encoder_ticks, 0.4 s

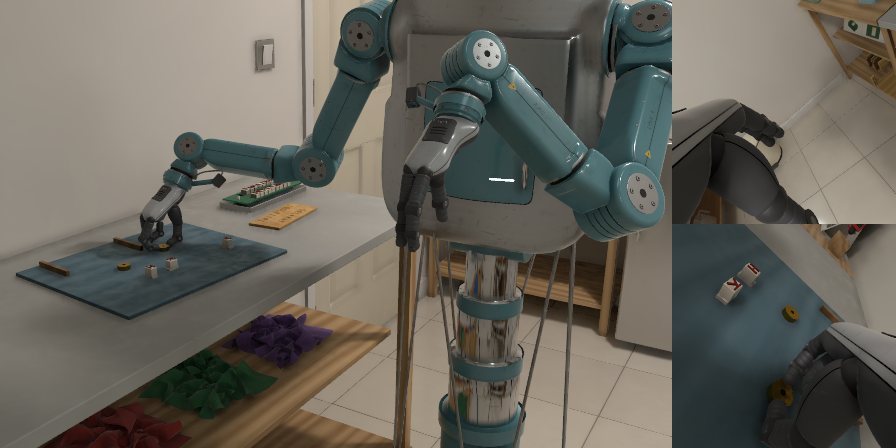R joints -6 22 74 78 47 -78 -62, 183 -658 857, 0 0 -100, 97 -23 0, 10, tips 17 29 107, 18 63 108, 6 44 65. L joints 47 6 -41 113 10 -115 44, 469 56 1106, 0 0 -100, -100 0 0, 96, tips 15 12 123, 21 -106 124, 4 -106 125. Torso joints 416. Base. Camera 1332 414 1406, -83 -47 -31, -49 87 0
1976,2300,2889,2931,2587,1164,1346,10,17,29,107,18,63,108,6,44,65,2584,2115,1584,3339,2160,744,2554,96,15,12,123,21,-106,124,4,-106,125,416,0,0,2048

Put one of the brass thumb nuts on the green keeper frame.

1943,2312,2919,3009,2610,1094,1393,0,17,37,103,20,54,103,6,45,63,2585,2115,1584,3339,2160,744,2554,96,15,12,123,21,-106,124,4,-106,125,416,0,0,2048
